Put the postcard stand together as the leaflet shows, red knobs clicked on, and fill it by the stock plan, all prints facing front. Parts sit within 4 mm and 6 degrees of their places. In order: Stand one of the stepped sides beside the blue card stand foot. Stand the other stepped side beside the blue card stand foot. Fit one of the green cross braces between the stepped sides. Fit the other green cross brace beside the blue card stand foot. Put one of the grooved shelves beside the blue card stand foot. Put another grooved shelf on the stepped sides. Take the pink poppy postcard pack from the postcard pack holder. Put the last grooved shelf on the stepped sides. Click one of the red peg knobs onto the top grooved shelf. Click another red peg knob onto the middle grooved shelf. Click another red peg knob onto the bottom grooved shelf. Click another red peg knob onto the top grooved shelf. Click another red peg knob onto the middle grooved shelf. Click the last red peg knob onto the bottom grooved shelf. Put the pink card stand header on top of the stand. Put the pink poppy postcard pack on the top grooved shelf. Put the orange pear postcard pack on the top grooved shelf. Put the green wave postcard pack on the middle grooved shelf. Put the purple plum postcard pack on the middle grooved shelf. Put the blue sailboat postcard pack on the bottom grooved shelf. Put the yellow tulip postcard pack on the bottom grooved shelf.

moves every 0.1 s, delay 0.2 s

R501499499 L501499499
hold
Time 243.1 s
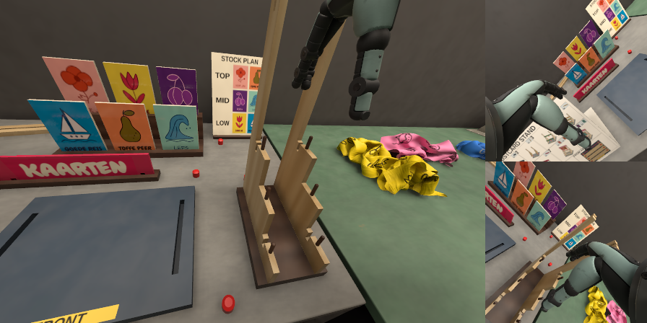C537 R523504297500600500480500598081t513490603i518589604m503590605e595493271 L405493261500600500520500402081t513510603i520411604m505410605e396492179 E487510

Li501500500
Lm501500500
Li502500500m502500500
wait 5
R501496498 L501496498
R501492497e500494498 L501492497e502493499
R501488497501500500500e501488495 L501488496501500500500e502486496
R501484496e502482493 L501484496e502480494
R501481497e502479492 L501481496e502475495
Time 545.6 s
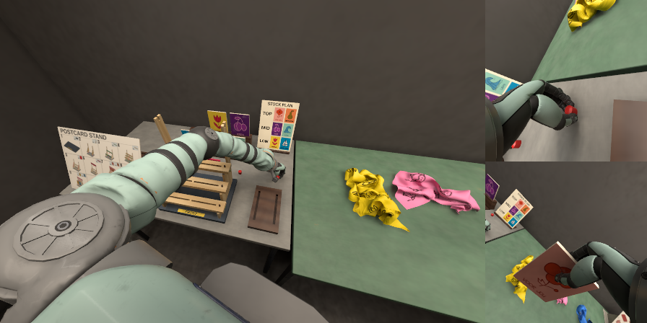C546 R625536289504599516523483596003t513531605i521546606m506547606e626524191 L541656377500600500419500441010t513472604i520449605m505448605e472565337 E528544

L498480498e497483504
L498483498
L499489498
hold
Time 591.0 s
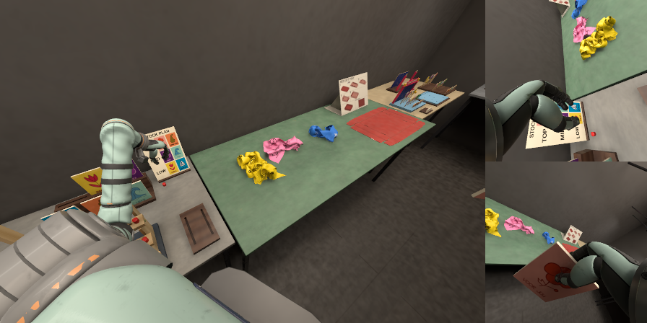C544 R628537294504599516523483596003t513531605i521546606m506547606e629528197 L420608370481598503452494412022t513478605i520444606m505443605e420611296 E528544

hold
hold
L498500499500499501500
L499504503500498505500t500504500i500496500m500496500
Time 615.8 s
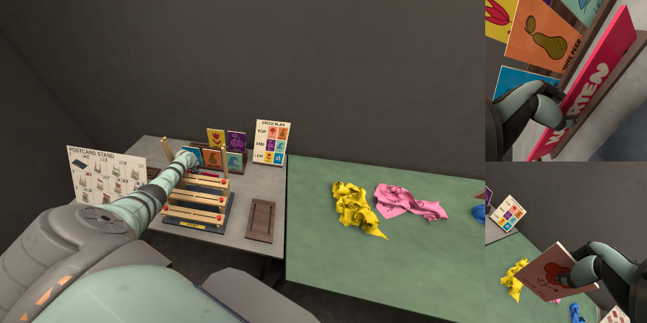C544 R627538294504599516523483596003t513531605i521546606m506547606e629528197 L431671405470595490479483404012t513473604i520448605m505448605e432600319 E528544

Lt500496500i500506500m500505500
Lt500496500i500506500m500505500
Lt500495500i500501500m500505500
Lt500497499i499503499m500501499
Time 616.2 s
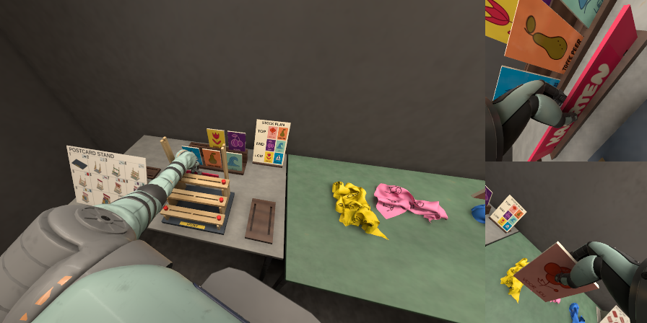C544 R627538294504599516523483596003t513531605i521546606m506547606e629528197 L431671405470595490479483404004t513470605i521453606m505453606e432600319 E528544

Lt500493497i498505498m500502498
L499498498
L500494498t500492497i499507498m500504498
L500488499t500493498
L499483499
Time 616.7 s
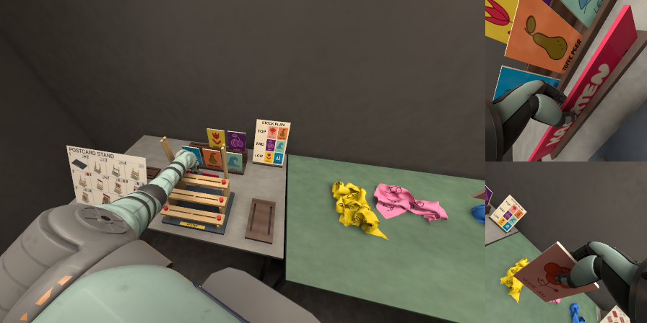C544 R627538294504599516523483596003t513531605i521546606m506547606e629528197 L431671405470595490479483404003t513469604i520453606m505454605e432600319 E528544

L499480498
L500480498
L500482499
L500489500
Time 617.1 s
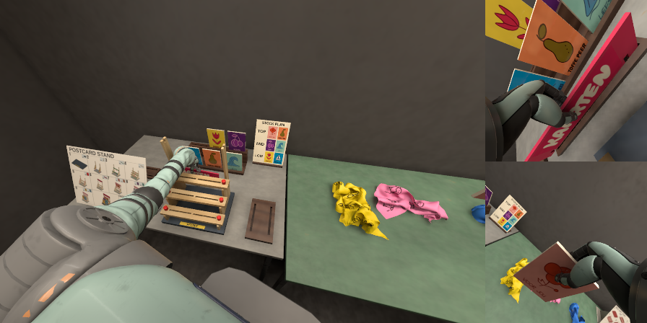C544 R627538294504599516523483596003t513531605i521546606m506547606e629528197 L431664405470595490479483404002t513469604i521454606m505455605e429601317 E528544

hold
hold
hold
hold
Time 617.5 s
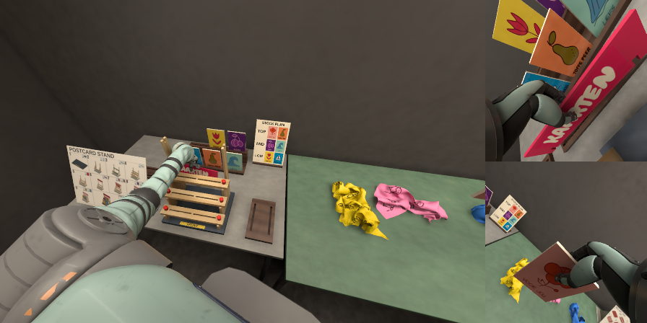C544 R627538294504599516523483596003t513531605i521546606m506547606e629528197 L431660405470595490479483404002t512469604i521455606m505454605e428601317 E528544

L501492500504496500500
L503485502507492501500t502492498i499504499
L508474507510489502500
L514462513511488502500
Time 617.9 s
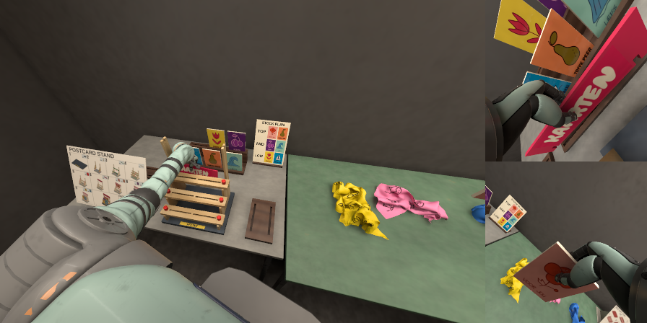C544 R627538294504599516523483596003t513531605i521546606m506547606e629528197 L432659406470595492483487402002t512469604i521455606m505454605e428602315 E528544

L517454513510489501500
L519450511509491502500
L519449509508493502500
L518449505506494501500
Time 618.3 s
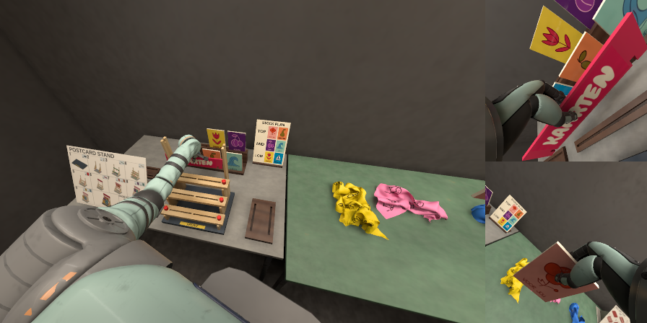C544 R627538294504599516523483596003t513531605i521546606m506547606e629528197 L438642411469595502500502400002t513469605i521455606m505454605e432602317 E528544

L517448501505495501500
L517447498505496501500
L516447494504497501500
L515448490504497501500
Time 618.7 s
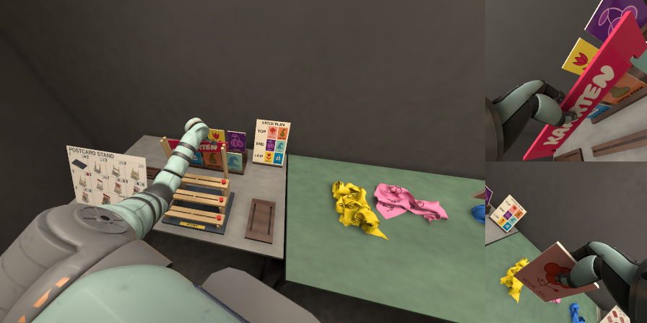C544 R627538294504599516523483596003t513531605i521546606m506547606e629528197 L446619414467594508508511401002t513469605i521455606m505454605e439600321 E528544

L514449486504498501500e517494508
L513449482503499501500e518494508
L511450477502499500500e521495507
L509453473502500500500
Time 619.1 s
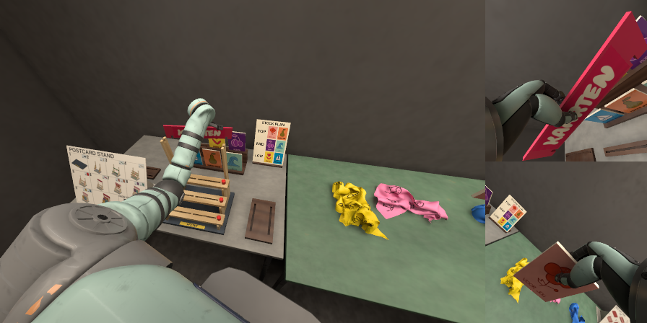C544 R627538294504599516523483596003t513531605i521546606m506547606e629528197 L453597409465593513512518402002t513469605i521455606m505454605e447598324 E528544

L506456468502502500500
L502461463502503499500
L496473456502506498500
L490487454502510497500i498505498m500503499
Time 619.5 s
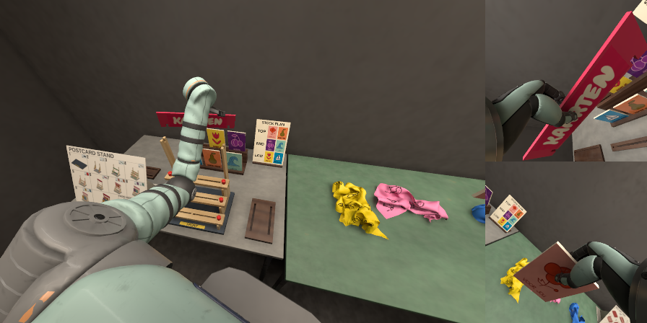C544 R627537293504599516523483596003t513531605i521546606m506547606e629528197 L457576397467593517511522403002t513469605i521455606m505454605e458598324 E528544

L487507464501513496500e501520479
L486522477501515495500
L489522489501513495500
L494516498500509496500
